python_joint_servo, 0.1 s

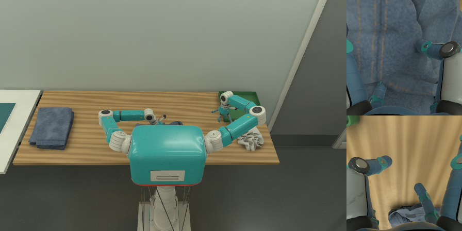R joints 84 85 -89 104 -80 76 80, 435 -413 150, -1 0 -100, -71 71 0, 50, tips 0 -32 123, 92 0 112, 0 32 123, -91 0 113. L joints 65 39 -74 109 -101 57 -18, 373 18 49, -6 -49 -87, -11 -86 49, 50, tips 0 32 123, 96 0 109, 0 -32 123, -93 0 112. Torso joints 454. Base. Camera -1010 53 1643, 70 -5 -71, -3 -100 4
right.servo_j([1.459, 1.484, -1.545, 1.822, -1.394, 1.322, 1.390])
right.gripper.move(0.050)
right.move_thumb(0.000, -0.032, 0.123)
right.move_index(0.092, 0.000, 0.112)
right.move_middle(0.000, 0.032, 0.123)
right.move_ring(-0.091, 0.000, 0.113)
left.servo_j([1.132, 0.683, -1.294, 1.902, -1.756, 0.998, -0.321])
left.gripper.move(0.050)
left.move_thumb(0.000, 0.032, 0.123)
left.move_index(0.096, 0.000, 0.109)
left.move_middle(0.000, -0.032, 0.123)
left.move_ring(-0.093, 0.000, 0.112)
torso.move(0.454)
base.move(0.000, 0.000, 0.000)

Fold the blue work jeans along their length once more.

right.move_index(0.096, 0.000, 0.108)
right.move_ring(-0.094, 0.000, 0.110)
left.servo_j([1.132, 0.689, -1.292, 1.903, -1.750, 0.999, -0.326])
left.gripper.move(0.041)
left.move_thumb(0.000, 0.026, 0.121)
left.move_middle(0.000, -0.023, 0.121)
left.move_ring(-0.096, 0.000, 0.109)
